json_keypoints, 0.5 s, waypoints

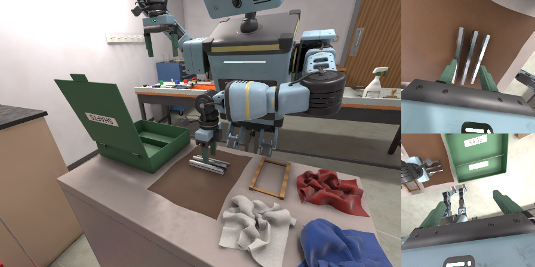R 338 -268 396, 0 0 -100, 0 -100 0, 110. L 432 -33 44, 0 0 -100, -100 1 0, 51. Base. Camera 946 226 420, -78 -44 -44, -47 88 -5
{"right": {"points": [338.3, -268.4, 515.9, 338.3, -203.4, 395.9, 338.4, -333.4, 395.9]}, "left": {"points": [432.0, -32.7, 163.6, 396.7, -32.4, 43.5, 468.0, -33.4, 43.7]}, "base": [0.0, 0.0, 0.000]}

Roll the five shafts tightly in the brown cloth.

{"right": {"points": [338.3, -268.5, 515.9, 338.2, -203.5, 395.9, 338.4, -333.5, 395.9]}, "left": {"points": [432.4, -32.8, 164.4, 388.8, -32.4, 44.4, 476.1, -33.4, 44.5]}}
